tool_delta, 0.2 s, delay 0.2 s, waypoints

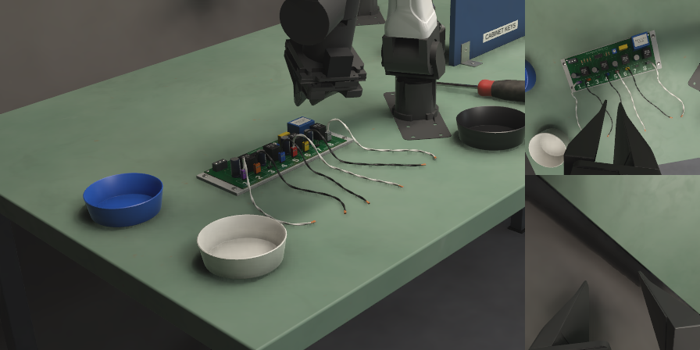R -55 376 1782, 0 100 2, 9 2 -100, 75. L 29 391 1051, -17 96 20, 96 11 27, 18. Camera 503, -3 43 90, 100 7 0

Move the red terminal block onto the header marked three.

L511490523506504453500
